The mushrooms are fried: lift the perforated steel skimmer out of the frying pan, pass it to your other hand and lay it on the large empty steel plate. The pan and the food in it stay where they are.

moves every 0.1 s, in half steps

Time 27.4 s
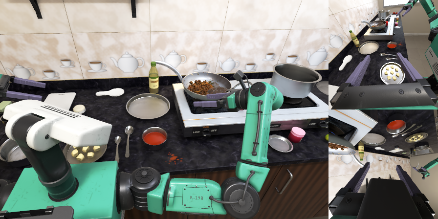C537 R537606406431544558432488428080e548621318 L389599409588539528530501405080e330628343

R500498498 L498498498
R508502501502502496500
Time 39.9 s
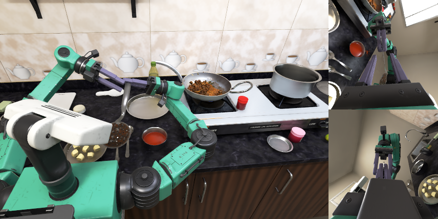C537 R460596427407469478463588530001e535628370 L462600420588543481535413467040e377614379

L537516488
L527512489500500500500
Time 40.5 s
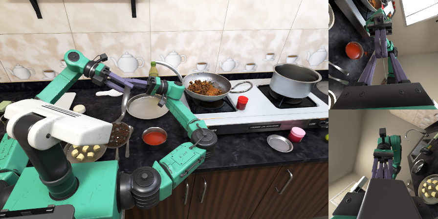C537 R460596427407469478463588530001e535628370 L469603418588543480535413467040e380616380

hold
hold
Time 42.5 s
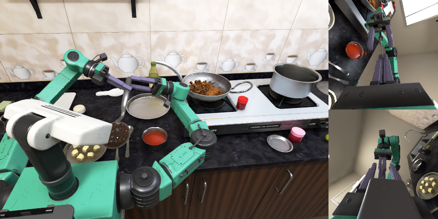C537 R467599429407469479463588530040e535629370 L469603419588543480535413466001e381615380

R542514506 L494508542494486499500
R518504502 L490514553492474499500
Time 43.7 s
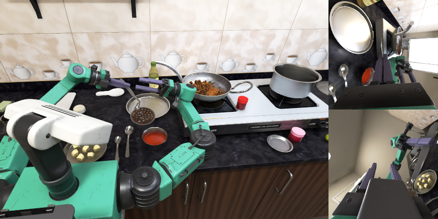C537 R474601431407469479463588530040e535629370 L460623459583545534543411513001e376621380

L474550558492464499500
L472550555492464501500
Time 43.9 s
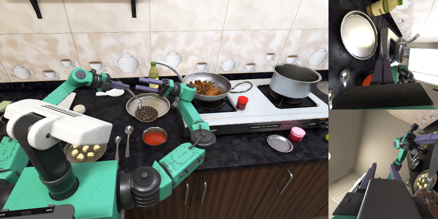C537 R474601431407469479463588530040e535629370 L457629466578546543541411521001e375623380

L472550553492464499500
L473550549492464499500
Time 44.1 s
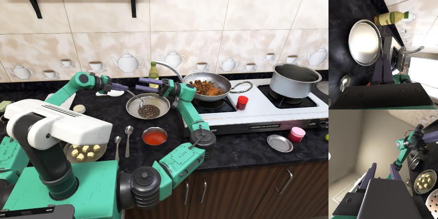C537 R474601431407469479463588530040e535629370 L454635472571547552537412529001e376624380

L471550547492464499500
L471550545494464499500
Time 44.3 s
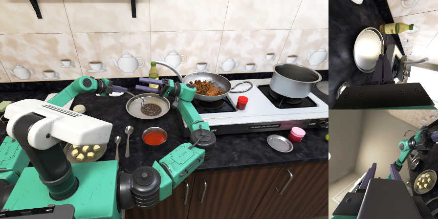C537 R474601431407469479463588530040e535629370 L451640478564549560533413537001e377624381

L473550543494464499500
L472548541494464497500
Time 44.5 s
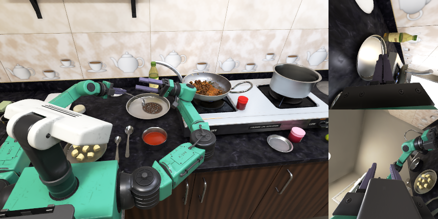C537 R474601431407469479463588530040e535629370 L449646483555550567527414542001e379625381

L472546537494464497500
L472544533494464497500
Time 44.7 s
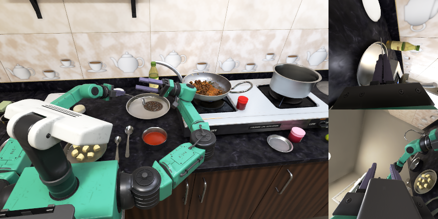C537 R474601431407469479463588530040e535629370 L445653489544551574518414548001e384625382

L475540530494464497500
L475536524494466497500
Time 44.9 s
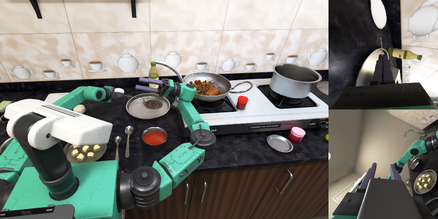C537 R474601431407469479463588530040e535629370 L443656492536552577513415551001e386625382

L478528518496474498500
L481522512498484498500
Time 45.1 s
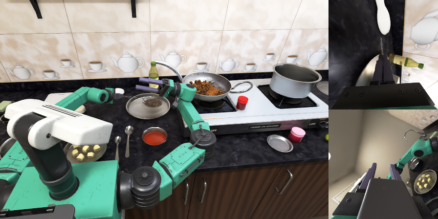C537 R474601431407469479463588530040e535629370 L441660495528553580507416553001e391626382

L487514505498492498500
hold
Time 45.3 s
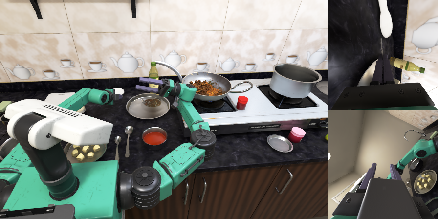C537 R474601431407469479463588530040e535629370 L439662496526553581504416554001e393627382

hold
L499496494500500500500
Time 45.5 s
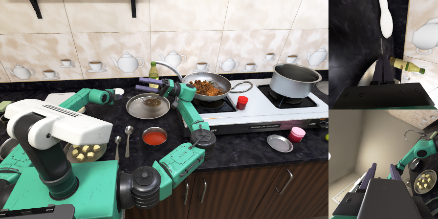C537 R474601431407469478463588530040e535629370 L439662496526553581504416554001e393627382

hold
hold
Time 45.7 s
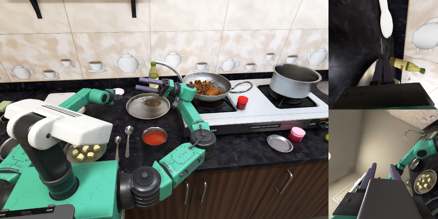C537 R474601431407469478463588530040e535629370 L440662496526553581505416554001e393627382

L496506496
L497518494500500498500
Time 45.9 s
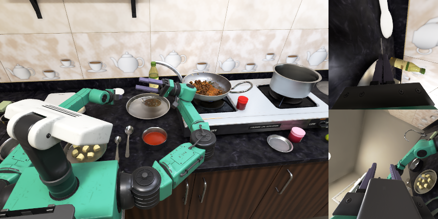C537 R474601431407469479463588530040e535629370 L439663496526553581505416554001e394628382

L497526494500498496500
L497528494
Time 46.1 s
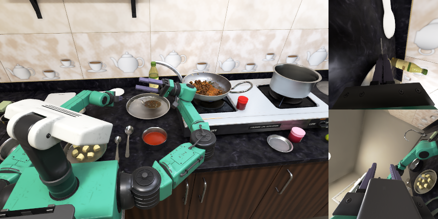C537 R474601431407469479463588530040e535629370 L439666496526553581504416554001e393629382

L499526494
L499522492498498498500
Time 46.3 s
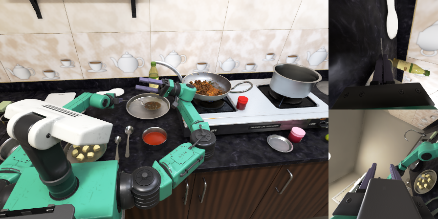C537 R474601431407469479463588530040e535629370 L439669496526553581503416554001e393630382

L497514492
L497502494500500498500
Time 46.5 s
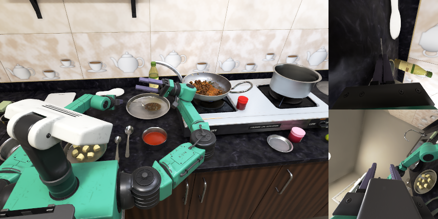C537 R474601431407469478463588530040e535629370 L439671495525553581502416555001e393631382

hold
hold
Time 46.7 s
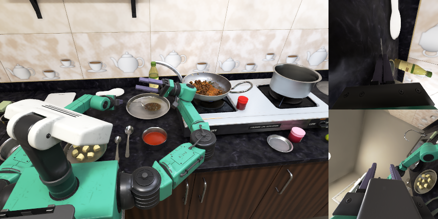C537 R474601431407469478463588530040e535629370 L439671495526553581502416555001e393631382

L498498496500500500517
hold
